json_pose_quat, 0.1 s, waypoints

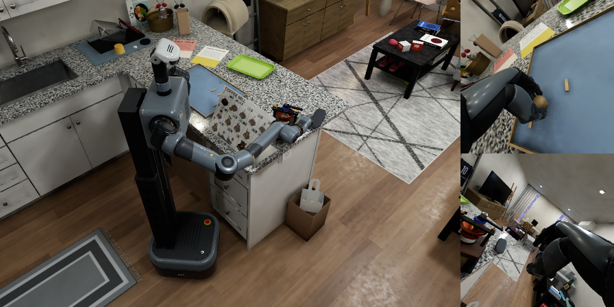R 712 106 284, 30 49 -82, 43 70 57, 40, tips 17 18 124, 26 75 125, 6 75 125, -13 40 66. L -135 840 43, 0 1 -100, -22 -97 -1, 28, tips 17 -23 124, 25 -67 125, 6 -67 125, -13 -41 67. Base. Camera 496 -1287 1494, -8 69 -71, 100 10 -2
{"right": {"position": [0.712, 0.106, 0.284], "rotation": [0.084, 0.259, 0.918, 0.289], "gripper": 0.040, "thumb": [0.017, 0.018, 0.124], "index": [0.026, 0.075, 0.125], "middle": [0.006, 0.075, 0.125], "ring": [-0.013, 0.040, 0.066]}, "left": {"position": [-0.135, 0.840, 0.043], "rotation": [0.003, -0.994, 0.113, 0.000], "gripper": 0.028, "thumb": [0.017, -0.023, 0.124], "index": [0.025, -0.067, 0.125], "middle": [0.006, -0.067, 0.125], "ring": [-0.013, -0.041, 0.067]}, "base": [0.000, 0.000, 0.000]}

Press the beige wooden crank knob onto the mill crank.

{"right": {"rotation": [0.083, 0.260, 0.918, 0.288], "gripper": 0.042, "index": [0.026, 0.074, 0.125], "ring": [-0.013, 0.041, 0.066]}, "left": {"position": [-0.135, 0.840, 0.044], "rotation": [-0.001, -0.993, 0.119, 0.002], "gripper": 0.010, "thumb": [0.017, -0.025, 0.123], "index": [0.024, -0.063, 0.125], "middle": [0.006, -0.063, 0.125], "ring": [-0.013, -0.040, 0.066]}}
